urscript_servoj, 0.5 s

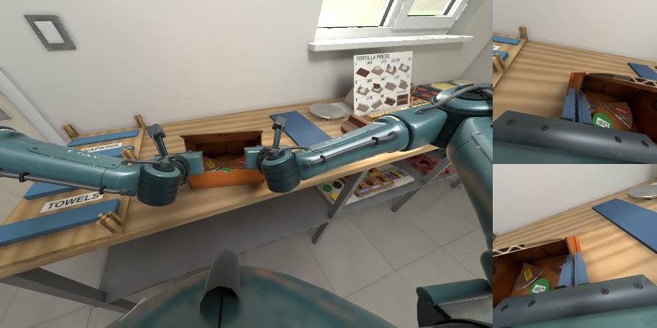R joints 99 33 -111 128 22 -87 108, 505 -94 115, 90 0 -43, 0 -100 0, 3. L joints 106 36 -119 131 21 -83 113, 503 120 113, 91 0 -42, 1 -100 2, 3. Torso joints 302. Base. Camera 112 -9 417, 74 -8 -67, -11 -99 0
servoj([1.7317, 0.5692, -1.9359, 2.2313, 0.3807, -1.5117, 1.8820]) # right
rq_move(249) # right
servoj([1.8461, 0.6208, -2.0793, 2.2797, 0.3610, -1.4426, 1.9770]) # left
rq_move(249) # left
set_torso([0.302])
set_base([0.000, 0.000, 0.0000])

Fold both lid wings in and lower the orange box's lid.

servoj([1.6607, 0.5273, -2.0318, 2.2390, 0.1324, -1.6162, 1.9798]) # right
rq_move(196) # right
servoj([1.7636, 0.5814, -2.1732, 2.2891, 0.1085, -1.5537, 2.0898]) # left
rq_move(246) # left
